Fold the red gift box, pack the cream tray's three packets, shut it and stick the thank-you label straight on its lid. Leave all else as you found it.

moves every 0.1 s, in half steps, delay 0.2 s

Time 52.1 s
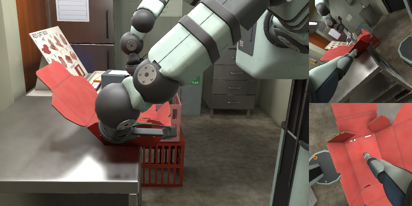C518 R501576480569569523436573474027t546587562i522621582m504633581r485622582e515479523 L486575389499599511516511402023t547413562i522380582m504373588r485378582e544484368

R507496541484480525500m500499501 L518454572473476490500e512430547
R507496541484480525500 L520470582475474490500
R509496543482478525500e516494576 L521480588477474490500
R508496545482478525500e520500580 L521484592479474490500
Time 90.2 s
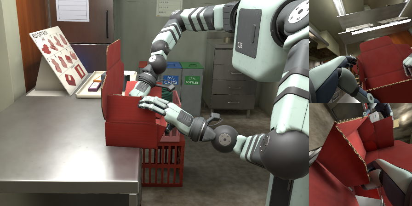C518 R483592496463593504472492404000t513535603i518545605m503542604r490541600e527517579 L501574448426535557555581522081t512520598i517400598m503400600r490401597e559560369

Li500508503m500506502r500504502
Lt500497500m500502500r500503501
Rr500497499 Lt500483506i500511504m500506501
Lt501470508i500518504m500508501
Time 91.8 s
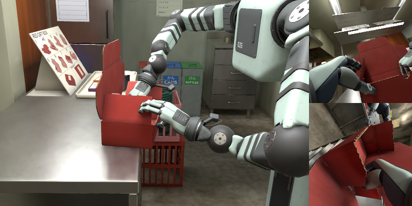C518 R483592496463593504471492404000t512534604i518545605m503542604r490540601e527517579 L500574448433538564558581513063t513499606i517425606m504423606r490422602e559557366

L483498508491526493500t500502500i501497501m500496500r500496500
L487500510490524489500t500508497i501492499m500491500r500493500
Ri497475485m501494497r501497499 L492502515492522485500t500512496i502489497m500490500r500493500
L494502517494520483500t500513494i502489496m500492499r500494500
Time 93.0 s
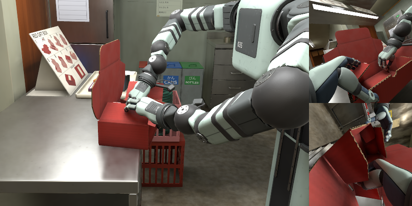C518 R483592497463593504471493404000t512534604i518544605m503542604r490540601e527517579 L495577455481566573580553473081t513510602i518414605m504410605r490411602e548531356

L493508511481500476500t501489502i500503500r500506501e473474512
L495508511479498479500t501494502i500502499m500506500r500509501
L497510508479496481500t501498501i500499498m500504499r499512501
L497512506479496481500t501501500i500498498r499513501
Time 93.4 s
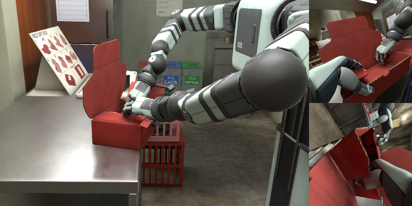C518 R483592497463593504471493405000t512534604i518544605m503542604r490540601e527517579 L493579457493578562589533467062t512497606i517426607m504419606r491412601e542523358

L497514506479494479500t501502500i500496499m500499500
L499516504477492479500t501502500i500496500
L500520502477492481500t501502500i500497500
L500524500477492481500i500498500
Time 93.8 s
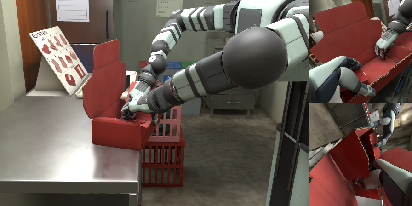C518 R483592497463593504471493405000t512534604i518544605m503542604r490540601e527517579 L493580458500586551593519468067t512502605i517424606m504421605r493416601e537518361

L500528498477492479500t501500500m499499500r497507502
L501530496475492477500t501501500i500496500m499497500r496505502
L503534494472492475500t501504499i500492499m498492500r495499503
Rr500496498 L503536490470494474500t500506498i500489498m498490499r495495502
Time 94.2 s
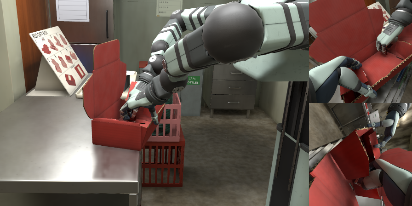C518 R483592497463593504471492405000t512534604i518544605m503542604r490540602e527517579 L492580458505593536596505472073t512506605i517421606m506420606r496415599e527508371

L504540487472494471500m498490499
L502540486481494476500m496490499r493496503
L500542484m495490499r491497503
Lm494490499r490498503
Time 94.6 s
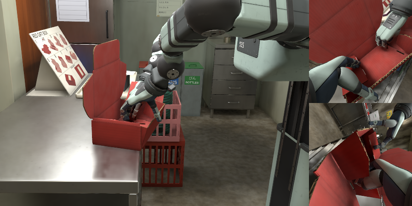C518 R483592497462593504471492405000t512533604i518543605m503542604r490540602e527517579 L493580458510597522597495475081t513511603i518410604m507415605r498411599e522501379

Lm494495499r489498503
L498544484495498480500m497502500r488497503
Lm498505501r487496502
Lt500499500i500502500r486498502
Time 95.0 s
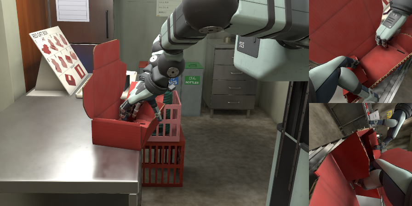C518 R483592497462593504471492405000t511533604i518543605m503542604r489540602e527517579 L493579458510597521597495476081t512512603i518410604m505404604r498412601e521500381

Rm501495497r501495497 L498538484501500490500t500498501i500502501r490499500
L498528484504502503500t500489503i500506502m498507501r491499500e507534477
L496516486508502511500t501477504i500512504m498511502
R498504498 L499500494510504517500t500502499i500498499m498504501r497500500
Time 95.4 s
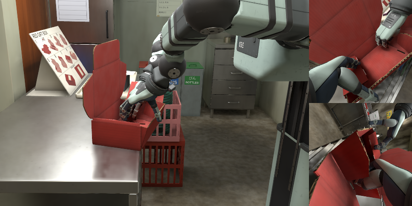C518 R483592497463593503472492404000t511533604i518543605m503542604r489541602e527517579 L492580457504597522597501474081t512509604i517412605m505406604r495409601e522502378

L500490498513506520500r497500501
L500486502515508522500t500515497m500497500r497500501
L496492497519512518500t500507498r496500501
L489500491522516515500i500499500r498501500
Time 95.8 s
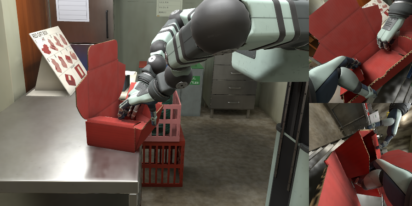C518 R483592496463593504472493404000t511533604i518543605m503543604r489541602e527517579 L490579456492595529594517471081t512507604i518412604m503411605r491409602e526507372

Ri497478486r502493496 L484502488524518515500
L484504488522520513500
L489502491515514510500t500499501
Lt500498501
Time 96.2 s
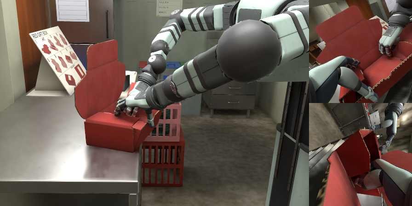C518 R483592496463593504472493404000t511533604i518543605m503543604r489541602e527517579 L488578455485588544588532464081t513512602i518410604m504409605r489409602e535515362

L502502500
hold
Lr501500500
hold
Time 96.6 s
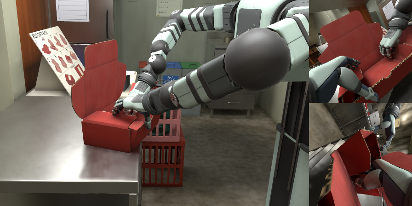C518 R483592497463593504472493404000t511533604i518543605m503543604r489541602e527517579 L487579455485586549585537462081t513511603i518410604m504409605r489409602e538518360

R500504502499500496500t501528485m501495498 Lr501501500
R500504502496500488500 Lt499500500
R498506502494500483500
R498506502493498479500 Lr500501501
R499506504493498479500 L498500502500504502500
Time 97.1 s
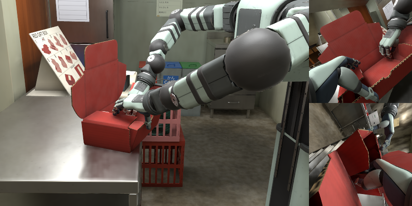C518 R483592496468595502471492405000t511533604i518543605m503543605r489541601e527516579 L487579455485586549585537462081t513511603i518410604m504409605r490409601e538518360

R499508504493500479500 L492498503503514506500
R501508504493500481500 L486496504503520508500
R500508502t503529485 L484498504501518506500
L488500504499512504500
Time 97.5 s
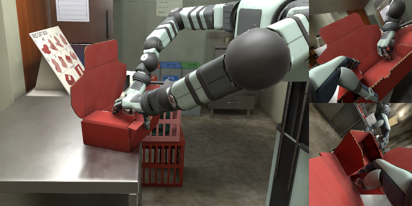C518 R483592496481598497470491405000t511533604i518542605m503542604r489541601e526515578 L486578455486585551581540457081t513511603i518410604m504409605r490410602e538518360

L494502503r499500500
L498502500500502500500
hold
Lt499498500
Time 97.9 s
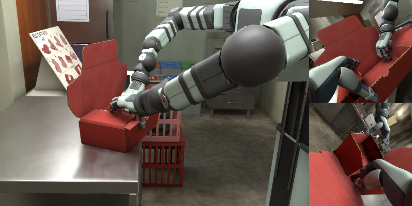C518 R483592496483598496470491405000t511533604i518542605m503542604r489541601e525515578 L484578456488585552577541451081t513512603i518410604m504409605r490410602e536517361

R502510502
R502516502
R503522504 Lt499500500
R503526504 Lr500500499
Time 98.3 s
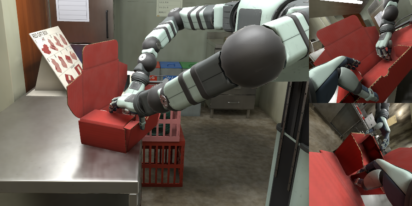C518 R483592496483598496470491405000t511533604i518543605m503542604r489541601e525515578 L483578456488585552577541451081t513510603i518410604m504409605r489409602e536517361

R503528504t506532482i498483491m501493496r501498499
R503528506
hold
Lr500500501
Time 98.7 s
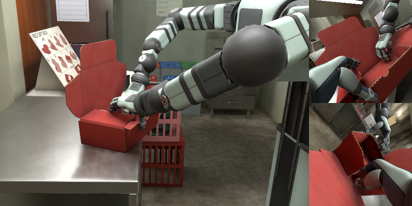C518 R482593496482598495470490405000t511533604i518543605m503542604r490540601e525515578 L484578456488585552577541451081t512511603i518410604m504409605r489409601e536517361

hold
Lt501500500
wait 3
Lr500501500
hold
Lt499500500
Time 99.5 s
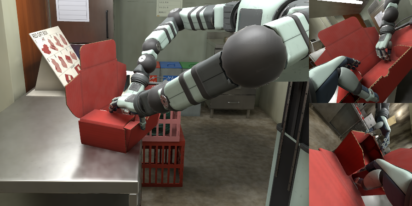C518 R482593496482598495470490405000t512534603i517544605m503543604r490541601e525515578 L484578456488585552577541451081t513512603i518410604m504409605r489409602e536517361

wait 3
L495500495500496498500
L490500489501492496500r500500499
L488500487501492496500t500499500
L487502490
L487502492500500498500t500498500
L488502498r500500501
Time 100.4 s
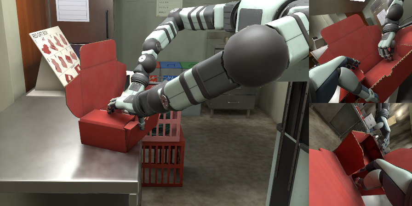C518 R482593496482598495470490405000t512534603i517544605m503543604r490541601e525515578 L482578454487585552579540454081t513512603i518410604m504409605r490409601e537517361

L492502499500502498500
L496500501t498498501r500500501
Lt498497501
Lt498496501
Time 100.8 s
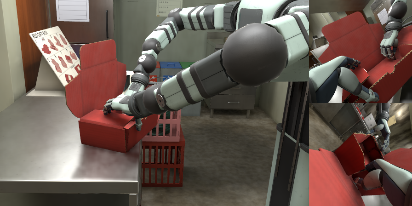C518 R482593496482598495470490405000t512534603i517544605m503543604r490541601e525515578 L480578453489585552580539454081t514511602i518410604m504409605r490409602e536516361

hold
Lt498496501
Lt498497500
hold
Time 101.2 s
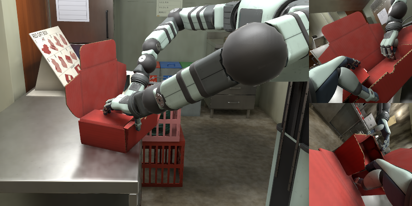C518 R482593496482598495470490405000t512534603i517544605m503543604r490541601e525515578 L480578453489585552580539454081t513510603i518410604m504409605r490409602e536516361

hold
hold
Lr499501500
L498502500498500498500
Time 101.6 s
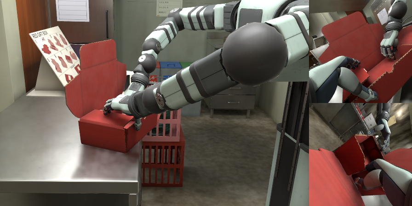C518 R482593496482598495470490405000t512534603i517544605m503543604r490541601e525515578 L480578453489585552580539454081t513508603i518410604m504409605r490409602e536516361

L494506501492504489500t499499501
L490512501487510478500t500499501
L488516502484510470500e469470528
L490518499480506470500t499498500e466474535
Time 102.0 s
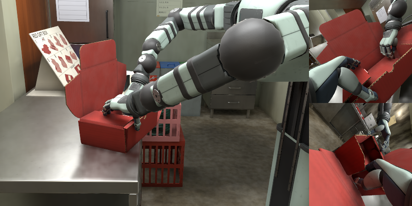C518 R482593496482598495470490405000t512534603i517544605m503543604r490541601e525515578 L480579453494587549581533451081t513509603i518410604m504409605r490409601e535515362

L494512499485504480500t499498500e479484523
L496506499e489492512
L500504498497500496500e497498504
L500504498r498502501
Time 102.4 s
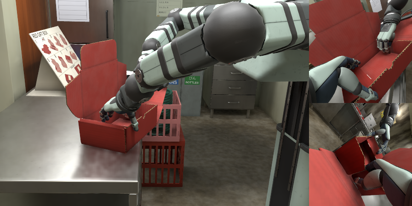C518 R482593496482598495470489405000t512535603i517545605m503543604r490541601e525515578 L478581452511591540582515445081t513508603i518410604m504409605r490408601e530510368

hold
hold
Lt498499500r497503501
hold
